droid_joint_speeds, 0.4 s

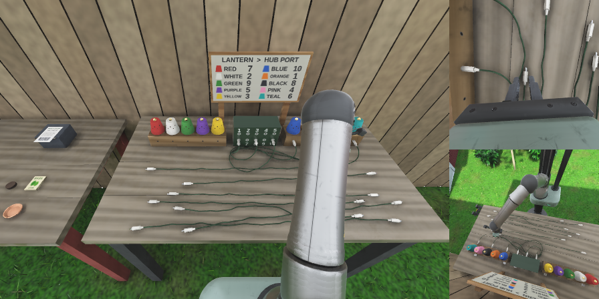R joints 8 49 -29 86 15 41 44, 580 -322 57, 5 -25 -97, -99 -17 0, 19. Torso joints 491. Base. Head 0 46. Camera 13 150 704, 70 0 -72, 0 -100 0

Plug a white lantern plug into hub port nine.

[-0.01, 0.02, -0.01, 0.01, 0.02, -0.01, 0.06, 0.82, 0.000, 0.000, 0.000, 0.000, 0.00, 0.00]
